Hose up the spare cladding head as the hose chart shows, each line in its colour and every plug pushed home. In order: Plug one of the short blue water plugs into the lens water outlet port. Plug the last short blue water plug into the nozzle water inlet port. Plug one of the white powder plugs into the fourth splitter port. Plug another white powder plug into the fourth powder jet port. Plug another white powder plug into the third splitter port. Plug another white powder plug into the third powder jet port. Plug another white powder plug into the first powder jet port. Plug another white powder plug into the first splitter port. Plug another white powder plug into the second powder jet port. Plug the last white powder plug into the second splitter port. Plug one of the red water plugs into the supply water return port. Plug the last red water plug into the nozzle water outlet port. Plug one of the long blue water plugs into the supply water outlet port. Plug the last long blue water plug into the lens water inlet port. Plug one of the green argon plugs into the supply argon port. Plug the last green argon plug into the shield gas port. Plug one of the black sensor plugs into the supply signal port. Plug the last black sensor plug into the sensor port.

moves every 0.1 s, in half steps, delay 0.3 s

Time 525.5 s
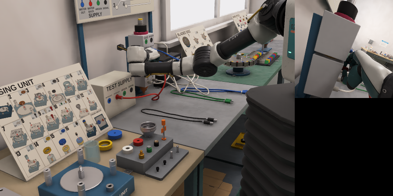C520 R498592631505579560555447564002t513536606i518559609m507545562r490543556l478542551e554572552

R501492497500502500500t499495501i500505500
R495488496503514505500t500490502i499509499m500499505r500498504l500498504
R497480488500504500500t503492501i500506498m500499506r500499504l500499503
R507470478496488493500t503498499m500500506r500498506l501498505
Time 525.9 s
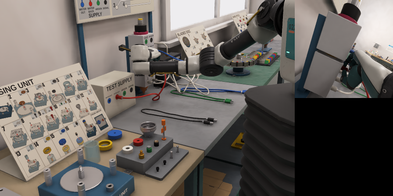C520 R498592631503581558545447572004t514534606i518560610m507545562r490543556l478542551e562573557

R522458461493482490500t503502499i500499500m500500506r500500504l501500503
R529452447488484486500t501495499i499506500m500500505r500500503l500500503
R519456449482476473500t498486506i497517509m500499504r500500502l500500502
R503466457473466460500t499482514i498520517r500500502
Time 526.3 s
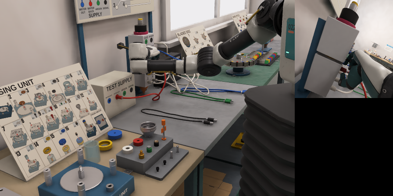C520 R498588629504581558546447571016t516525607i518568608m507544568r490541560l478540554e561573557

R495472465470460452500t500483516r500500502l500500501
R492476470470458452500m500500501r500500502l500500501
R492476474472456454500t501495504i500503501r500499501
R494474477474456455500t500498501r500499501
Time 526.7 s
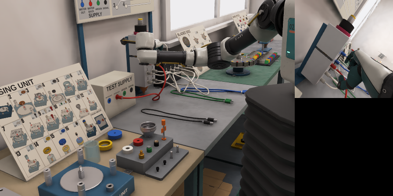C520 R502580618510587548520451585035t515514614i515584619m507544573r490541564l478540558e570568566

R496474479474454455500t499499500
R497474481472452454500l501499501
R498474482471452457500
R499474484473452460500
